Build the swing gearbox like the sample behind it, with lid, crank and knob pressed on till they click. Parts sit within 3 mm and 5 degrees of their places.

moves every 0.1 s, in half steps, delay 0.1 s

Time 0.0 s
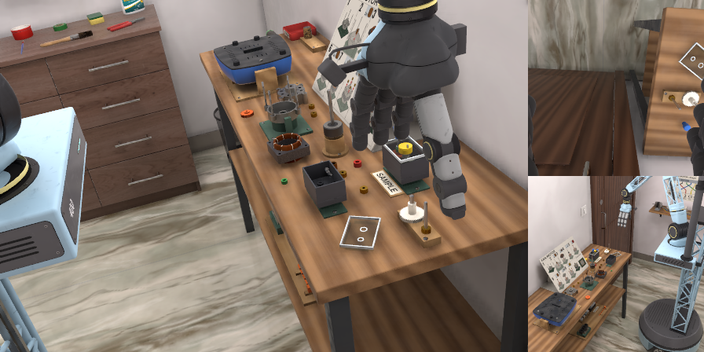C531 R529588393500600500476500597152t500408676i530590678m500590678r470590678e439446392

hold
Ri500503499r500503499
Ri500513494r500513494
Ri500520490r500520490
Ri500527483r500527483
Ri500521485r500521485
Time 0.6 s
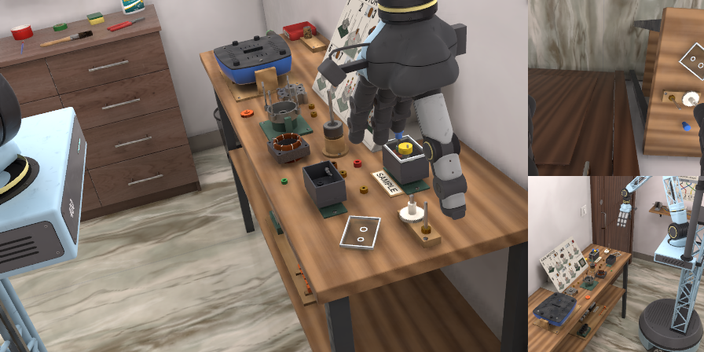C531 R529588393500600500476500597152t500408676i530606671m500590678r470606671e439446392

Ri500514489r500514489
Ri500507494r500507494
hold
hold
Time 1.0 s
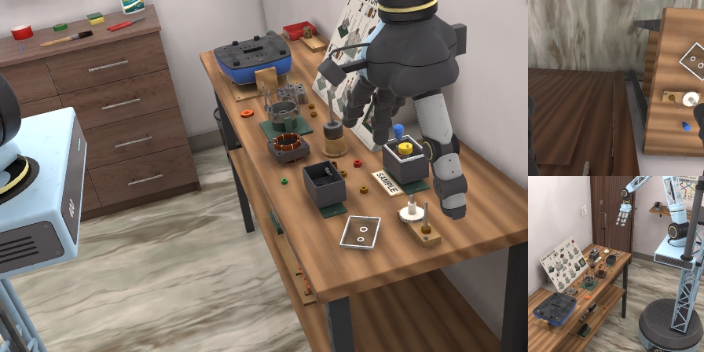C531 R529588393500600500476500597152t500407676i530624657m500590678r470624657e439446392

R502504507500496500500t500504500m500497500
R505512519500488500500t500507500m500493500
R508520530500480500500t500510500m500490500
R509526539500476500500t500510499m500490499
R509528542500474500500t500509499m500490499
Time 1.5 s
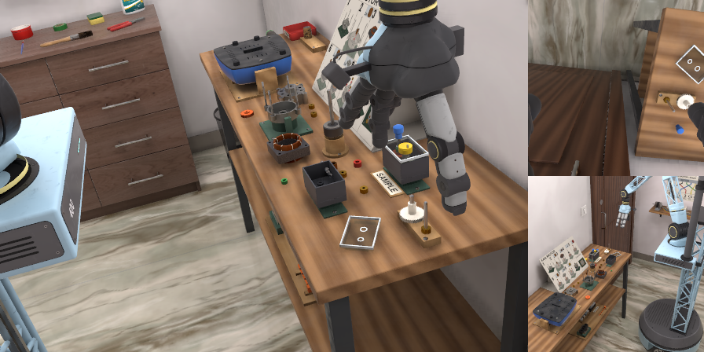C531 R530591397499600500468500595145t500415676i530625657m500583679r470625657e442447392

R509530542500472500500t500508500m500490500
R511530543500472500500t500507500m500490500
R511528543501472498500t500506500m500489500
R509528542501472498500t500507500m500489500
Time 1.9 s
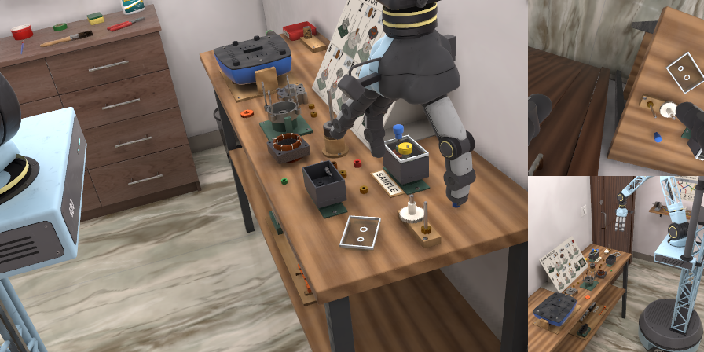C531 R532597405499600500450500587122t500425676i530625657m500570678r470625657e447451392

R509528542500472500500t500507500m500489500
R511528543500474500500t500508499m500489500
R511528543500474500500t500509500m500489500
R511528543501472498500t500509500m500489497
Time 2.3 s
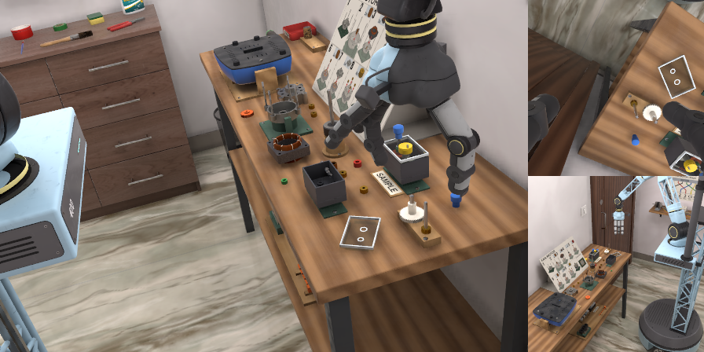C531 R534603414499600500434499575100t500433676i530625657m500556678r470625657e454454393

R511528543501472498500t500509500m500489492
R511528540500472500500t500509500m500489488
R509528542500474500500t500509500m500490486
R511528543500474500500t500509499m500490490
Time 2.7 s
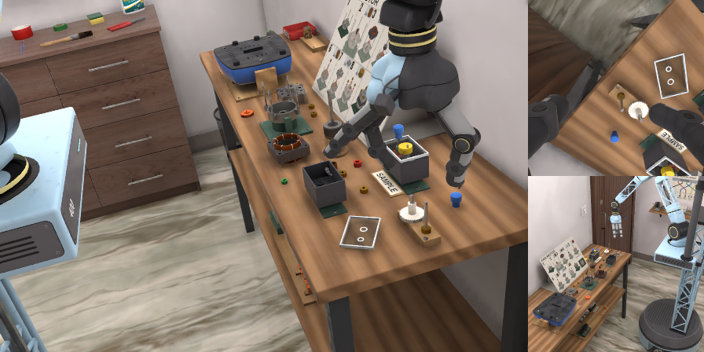C531 R537609423499600500420499560075t500442676i530625657m500541670r470625657e460458394

R510530545501472498500t500510495m500490495
R509530542501472498500t500511490m500490498
R508530540500472500500t500511485m500494499
R511530540498472499500t500510486m500494499
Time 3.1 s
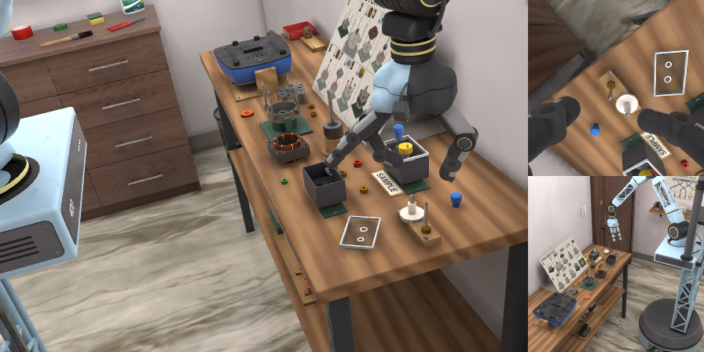C531 R539614431499600500410499545054t500453673i530625657m500530661r470625657e466463396

R511532540498474499500t500509491m500495500
R511530540501474498500t500508496
R508532540501472498500t500507499
R509534536500472500500t500506501
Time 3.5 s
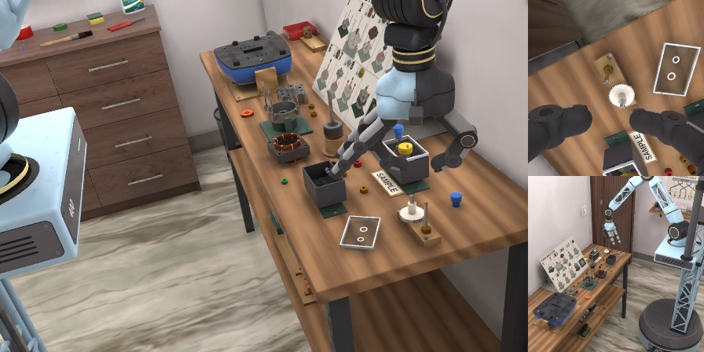C531 R541622441500600500403500524031t500468657i530625657m500522660r470625657e473469399

R509536536500474500500t500506501
R507534532500476500500t500505501
R505532525501478498500t500504500
R504526517501484498500t500502499i500498502m500494498r500498502
